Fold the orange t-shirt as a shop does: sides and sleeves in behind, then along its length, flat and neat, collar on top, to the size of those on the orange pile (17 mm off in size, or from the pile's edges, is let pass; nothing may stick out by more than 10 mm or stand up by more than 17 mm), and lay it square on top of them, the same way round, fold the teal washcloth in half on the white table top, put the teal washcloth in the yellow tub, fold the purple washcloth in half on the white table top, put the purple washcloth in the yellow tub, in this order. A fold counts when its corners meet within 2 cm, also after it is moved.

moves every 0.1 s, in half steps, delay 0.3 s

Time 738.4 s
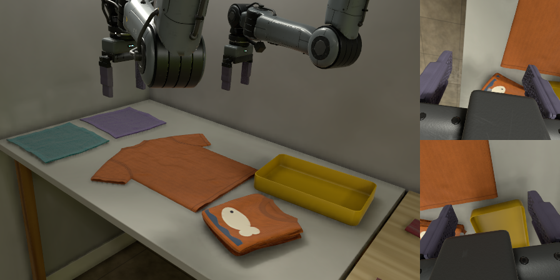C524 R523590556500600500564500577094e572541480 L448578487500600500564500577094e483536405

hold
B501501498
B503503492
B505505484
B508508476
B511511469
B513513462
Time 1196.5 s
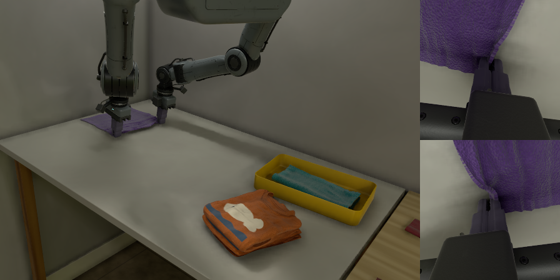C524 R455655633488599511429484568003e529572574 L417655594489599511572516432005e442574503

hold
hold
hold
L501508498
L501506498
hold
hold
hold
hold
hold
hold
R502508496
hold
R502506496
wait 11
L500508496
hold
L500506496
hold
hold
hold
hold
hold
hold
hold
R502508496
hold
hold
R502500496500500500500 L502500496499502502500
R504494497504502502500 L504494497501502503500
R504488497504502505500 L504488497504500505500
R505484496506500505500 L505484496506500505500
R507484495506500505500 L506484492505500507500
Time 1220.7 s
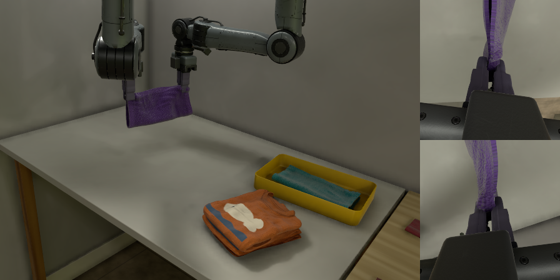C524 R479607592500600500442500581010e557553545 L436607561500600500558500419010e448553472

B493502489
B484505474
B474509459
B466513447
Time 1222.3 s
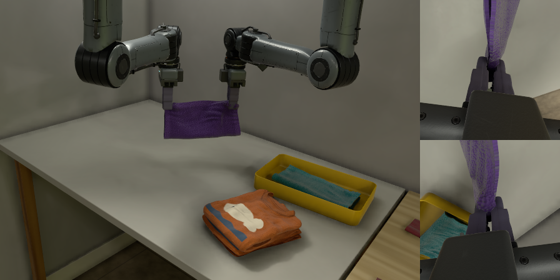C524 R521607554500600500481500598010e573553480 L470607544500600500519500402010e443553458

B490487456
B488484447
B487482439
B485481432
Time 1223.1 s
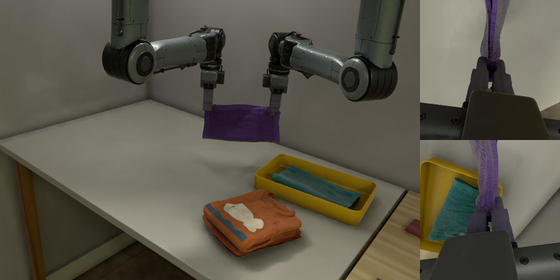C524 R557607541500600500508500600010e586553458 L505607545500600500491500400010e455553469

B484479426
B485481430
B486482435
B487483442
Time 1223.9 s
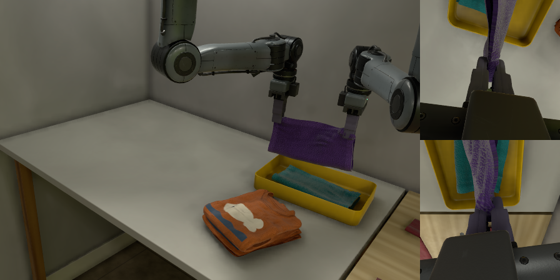C524 R604607498500600500551500586009e593553409 L559607525500600500449500414010e482553479

B498497492
hold
hold
hold
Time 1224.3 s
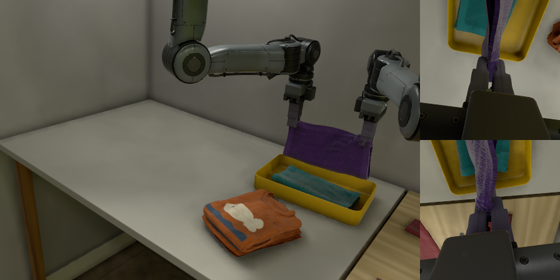C524 R610607491500600500556500583009e593553402 L566607520500600500444500417010e486553479

hold
hold
hold
hold
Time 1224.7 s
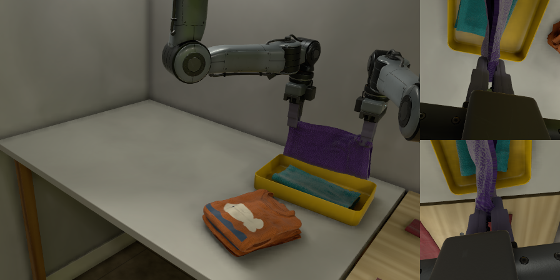C524 R609607491500600500556500583009e593553402 L566607521500600500444500417010e486553479

hold
hold
hold
hold
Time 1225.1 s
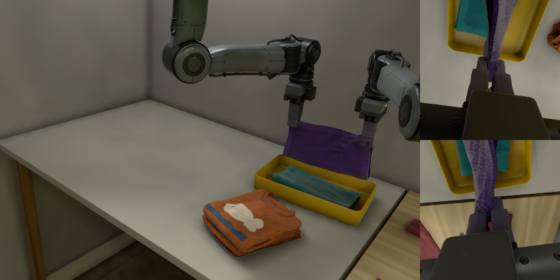C524 R609607491500600500556500583009e593553402 L566607521500600500444500417010e486553479

hold
hold
hold
hold
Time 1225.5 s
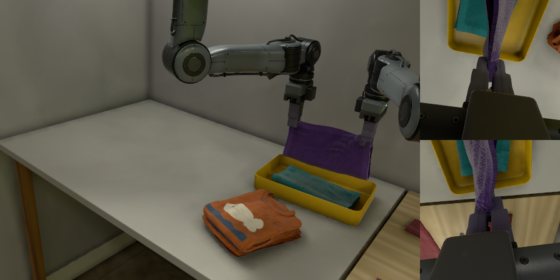C524 R609607491500600500556500583009e593553402 L566607521500600500444500417010e486553479

hold
hold
hold
R497502496 L498502499
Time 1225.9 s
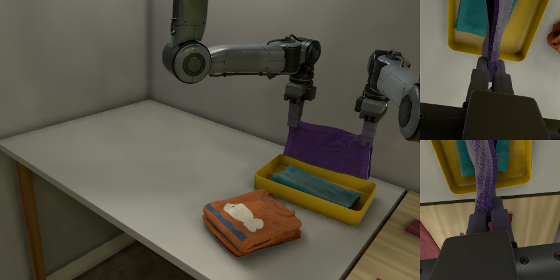C524 R609607491500600500556500583009e593553402 L566607521500600500444500417010e486553479

R494504495500502500500 L496504495
R489506490 L491506491500502500500
R484510483500504500500 L488510489500504500500
R480518478500504500500 L484516487500504500500
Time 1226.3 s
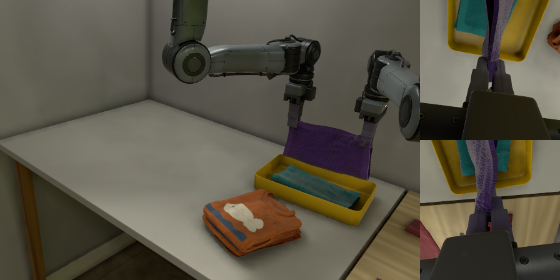C524 R609607491500600500556500583009e593553402 L565607521500600500444500417010e486553479

R477524475500504500500 L481522484500506500500
R479528476500506500500 L481530484500506500500
R479534476500508500500 L487534486500506500500
R481540479500506500500 L490540488500506500500
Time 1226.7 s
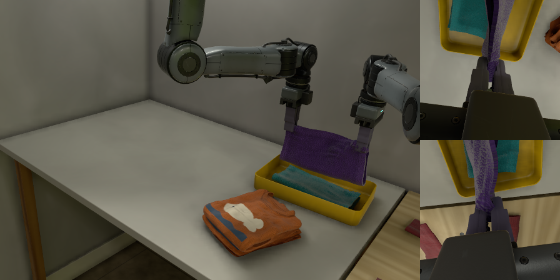C524 R605610487500600500558500581009e593553398 L563610518500600500442500419010e483553477

R487544482500506500500 L493544492500508500500
R491544487500506500500 L496544495500506500500
R496542494499504502500 L500542500499502502500
R505540507495502506500 L509540509495502504500
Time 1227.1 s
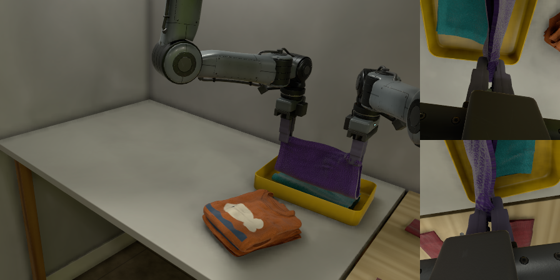C524 R601618482500600500562500578009e592552393 L560619515500600500437500422010e481553473

R512536520488500510500 L515536519489502508500
R518532527487500512500 L518532527487500512500
R520534526487500512500 L519532528487498512500
R519534525488500510500 L518534527487500512500
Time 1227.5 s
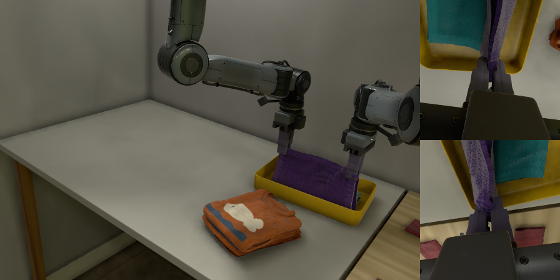C524 R601629483496600495564506576009e588552399 L561629517496600495435494424010e488553473

R518532527488500510500 L518534527488500510500
R519534528488500510500 L519534528489500508500
R519534525489500508500 L519534525489500508500
R516532522492500507500 L516532522492500507500
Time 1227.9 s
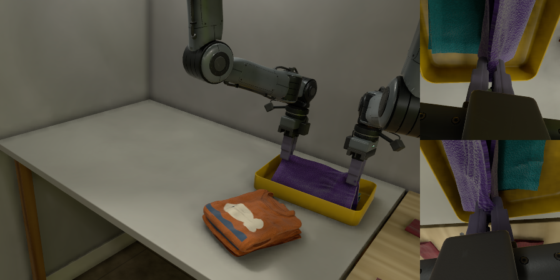C524 R605636488489599487564517575009e587553410 L564636522488598487436482425010e499553479

R513528518493500505500 L513528518495500506500
R509524513494500504500 L508524515495500506500
R508520511496500503500 L505518512495500504500
R505512507498500504500 L505512507497500501500
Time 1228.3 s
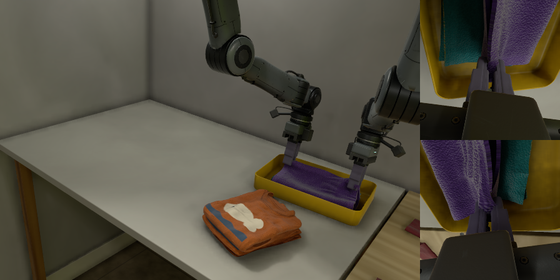C524 R609643493482596479562527573009e591552425 L568643527483596480438473427010e512550488

R503506504 L502508501
R500504500
L500500500
hold
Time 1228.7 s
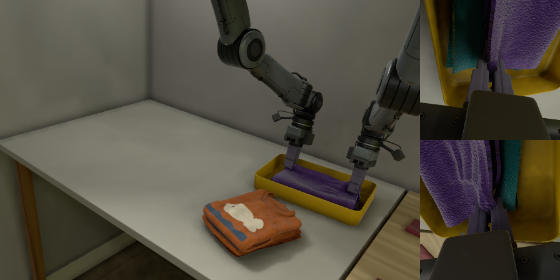C524 R610647495480595477562531573009e594550433 L570647529480595477438469427010e519547494

L500500500499500502500
hold
hold
hold
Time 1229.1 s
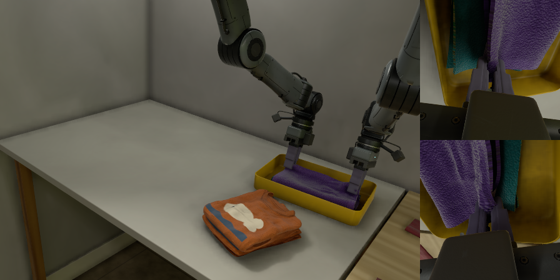C524 R610647495480595477562531573009e595550433 L570647529480595477438469427010e520547495

R501504503500500500510 L501504503500500500510
R503508504500500500513 L503508504500500500513
R502506505501500498500 L504506506501500498500
R503506504502500496523 L503504504504500497515
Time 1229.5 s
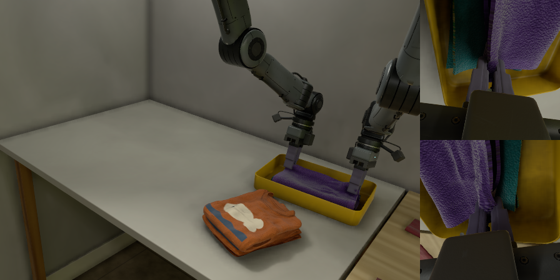C524 R610647495480595477562531573009e595550433 L570647529480595476438469428010e520547495

R503504504505500496500 L503504504506500496500
R504502506507498495500 L504504506507500495503
R507502508508498493500 L506502510508500493500
R508502511511500492500 L508502511509500491500
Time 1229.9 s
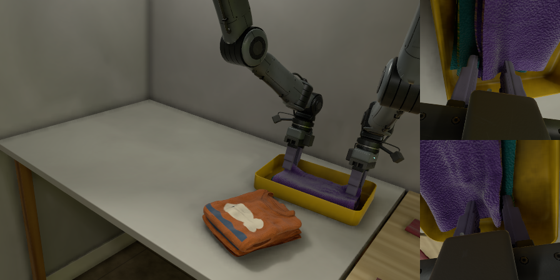C524 R611649496482596478562529573032e595550435 L570648530481596478438471427032e521546496

R509502509511500492500 L506502510509500491500
R507498508509500491503 L504498509511500492500
R505490507508500493500 L504490506511500492500
R502482505508500493500 L504482505508500493500
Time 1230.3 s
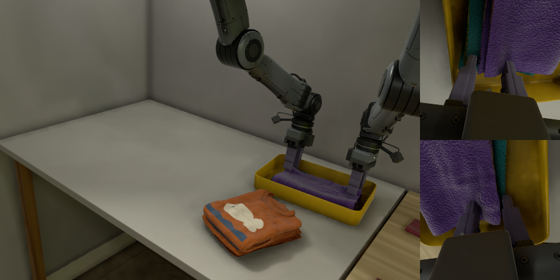C524 R612649498487598485563520575032e595551432 L572649532487598484437479425035e518548494

R500472500507500495500 L502472501505500494500
R499462497507500495500 L498462499507500495500
R496454494508500493500 L495454493508500493500
R492454489508500493500 L493454487509500491500
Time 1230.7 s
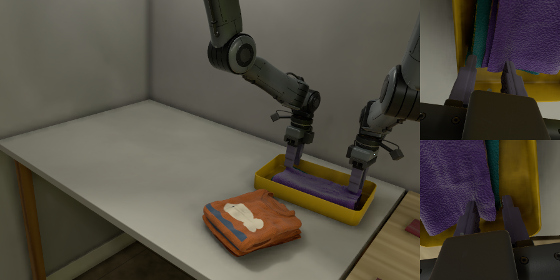C524 R613646499493599491564512576032e594552427 L573646534492599491436488424035e513550491

R493470492506500496500 L494472490
R496490498503500499500 L499490497
hold
hold
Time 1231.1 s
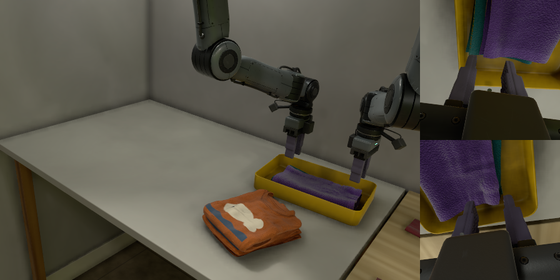C524 R611636497497600497564504576035e592553416 L571636531498600497435497424035e503553483

hold
hold
hold
hold
